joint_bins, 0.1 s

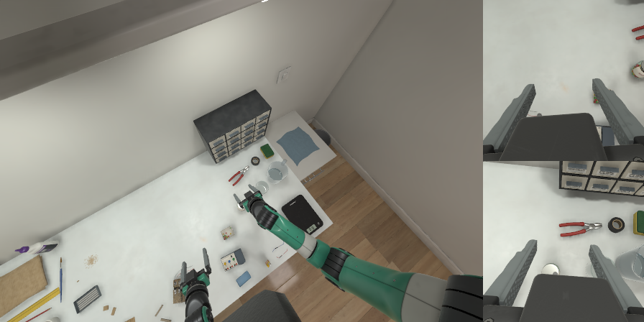R joints -21 -6 89 -17 -50 28, 364 -113 1046, 60 0 -80, 0 -100 0, 73. L joints 0 -32 113 0 -46 0, 239 200 1064, 58 0 -81, 0 -100 0, 80. Torso joints 607. Base. Camera 247 -30 1818, 30 -19 -93, -54 -84 0

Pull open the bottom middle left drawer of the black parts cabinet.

128 128 128 128 128 128 233 128 128 128 128 128 128 255 128 142 117 128
